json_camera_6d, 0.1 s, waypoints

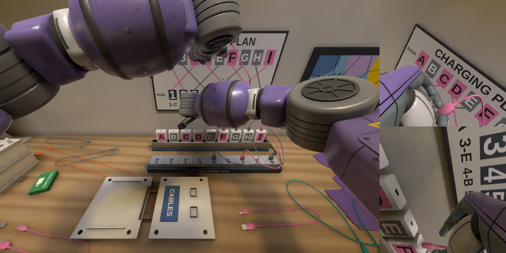R 133 -15 584, 72 55 43, 1 -62 78, 13, tips 15 27 124, 15 66 126, 6 44 75, -10 40 66. L 80 -209 400, 61 -1 79, 74 36 -57, 4, tips 17 -33 106, 18 -59 107, 7 -45 63, -10 -43 56. Base. Head 0 33. Camera 442, 0 -84 -54
{"right": {"position": [0.133, -0.015, 0.584], "rotation": [-0.694, 0.558, 0.454, 0.009, -0.624, 0.781], "gripper": 0.013, "thumb": [0.015, 0.027, 0.124], "index": [0.015, 0.066, 0.126], "middle": [0.006, 0.044, 0.075], "ring": [-0.010, 0.040, 0.066]}, "left": {"position": [0.080, -0.209, 0.400], "rotation": [0.285, -0.931, -0.227, 0.740, 0.364, -0.565], "gripper": 0.004, "thumb": [0.017, -0.033, 0.106], "index": [0.018, -0.059, 0.107], "middle": [0.007, -0.045, 0.063], "ring": [-0.010, -0.043, 0.056]}, "base": [0.000, 0.000, 0.000], "head": [-0.001, 0.571]}

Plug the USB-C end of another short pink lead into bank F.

{"right": {"position": [0.130, -0.017, 0.542], "rotation": [-0.710, 0.536, 0.457, 0.019, -0.634, 0.773], "gripper": 0.012, "thumb": [0.015, 0.027, 0.124], "index": [0.015, 0.067, 0.126], "middle": [0.006, 0.043, 0.075], "ring": [-0.010, 0.040, 0.067]}, "left": {"position": [0.080, -0.209, 0.400], "rotation": [0.285, -0.931, -0.227, 0.740, 0.364, -0.565], "gripper": 0.000, "thumb": [0.018, -0.041, 0.104], "index": [0.020, -0.050, 0.102], "middle": [0.007, -0.044, 0.063], "ring": [-0.010, -0.042, 0.056]}, "base": [0.000, 0.000, 0.000], "head": [-0.005, 0.572]}
